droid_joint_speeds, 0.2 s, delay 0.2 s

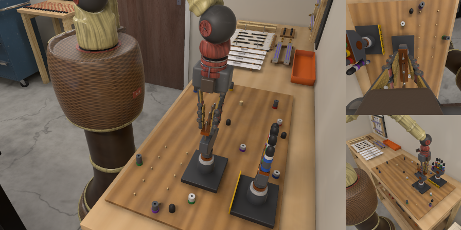R joints 21 23 32 82 0 43 64, 598 -221 234, 0 0 -100, -100 -7 0, 23. Torso joints 416. Base. Camera 783 -794 693, -37 72 -58, 89 46 0

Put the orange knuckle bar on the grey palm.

[-0.01, 0.06, 0.02, -0.03, 0.00, -0.02, 0.00, 0.75, 0.000, 0.000, 0.000, 0.00]
